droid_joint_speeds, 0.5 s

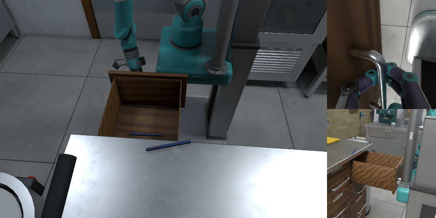R joints -28 36 138 -95 -33 -132, 236 212 773, -24 40 -88, 0 -91 -41, 0, tips 0 -3 120, 10 -2 120, -10 0 121. Torso joints 499. Camera 73 873 1509, 6 -60 -80, -100 -9 -2

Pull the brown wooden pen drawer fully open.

[0.04, -0.01, 0.03, -0.01, 0.00, -0.03, 1.00, 0.000, 0.000, 0.000, 0.000, 0.000, 0.000, 0.000, 0.000, 0.000, 0.000]
